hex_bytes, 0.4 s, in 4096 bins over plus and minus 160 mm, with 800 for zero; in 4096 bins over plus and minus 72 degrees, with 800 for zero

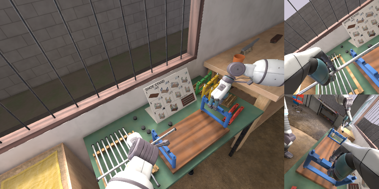R 377 748 642, -3 100 -1, -86 -3 -51, 12, tips 21 40 153, 33 73 154, 8 73 155. L -105 696 349, -2 100 3, 51 4 -86, 8, tips 22 -42 153, 34 -71 154, 9 -71 154. Base. Camera 918, -9 67 74, 99 13 0

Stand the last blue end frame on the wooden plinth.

7FB7F08808047EE7F1FFF800800800800800800800800800800800800800800800FFF800800800800800800800800800800800800
